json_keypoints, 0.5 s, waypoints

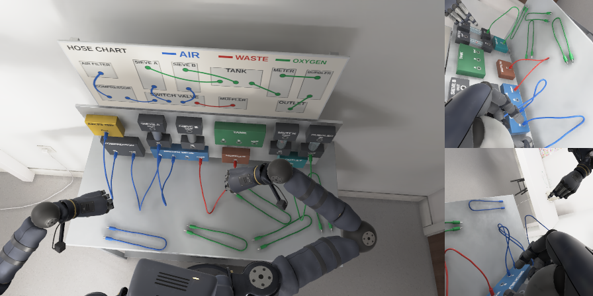R 405 -224 371, 41 7 -91, -17 99 0, 18, tips 15 23 124, 15 70 126, 7 43 74, -10 40 66, -22 40 59. L 417 234 342, 41 2 -91, 5 100 5, 10, tips 16 -29 124, 16 -65 125, 6 -44 74, -10 -40 66, -21 -40 59. Base. Camera 54 -120 1442, 41 -7 -91, -18 -98 -1
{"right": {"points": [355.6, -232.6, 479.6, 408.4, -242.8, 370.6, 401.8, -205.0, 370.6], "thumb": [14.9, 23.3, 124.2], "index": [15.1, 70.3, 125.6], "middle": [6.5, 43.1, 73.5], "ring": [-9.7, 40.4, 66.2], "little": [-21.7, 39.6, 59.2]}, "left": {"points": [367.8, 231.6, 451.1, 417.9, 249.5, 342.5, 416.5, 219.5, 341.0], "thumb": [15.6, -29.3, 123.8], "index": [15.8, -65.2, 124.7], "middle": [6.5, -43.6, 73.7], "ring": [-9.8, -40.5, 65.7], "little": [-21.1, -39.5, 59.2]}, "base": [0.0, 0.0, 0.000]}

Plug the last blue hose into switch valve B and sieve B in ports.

{"right": {"points": [356.2, -232.7, 479.4, 409.0, -242.9, 370.4, 402.4, -205.1, 370.4], "thumb": [14.8, 23.4, 124.3], "index": [15.0, 70.8, 125.1], "middle": [6.5, 43.2, 73.7], "ring": [-9.7, 40.4, 66.3], "little": [-21.5, 39.6, 58.8]}, "left": {"points": [415.3, 219.0, 313.1, 446.0, 282.0, 214.2, 463.6, 254.0, 207.6], "thumb": [14.6, -26.6, 123.8], "index": [14.8, -67.2, 125.7], "middle": [6.5, -43.6, 74.5], "ring": [-9.8, -40.3, 66.7], "little": [-21.0, -38.5, 59.3]}, "base": [0.0, 0.0, 0.001]}
